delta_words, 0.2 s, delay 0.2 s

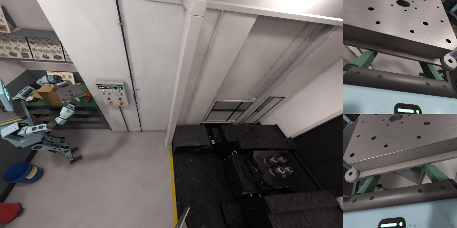R -1149 1176 1070, -58 51 63, 74 1 67, 110. L -1322 1178 1244, 63 51 -58, -68 1 -73, 110. Base. Camera 2476, 8 78 63, 99 -11 0

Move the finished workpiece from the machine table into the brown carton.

R left 10 up 13 away 1 tipaway 2 ccw 2 tipright 1 L right 1 up 12 near 8 tipright 1 open 1 B500500530
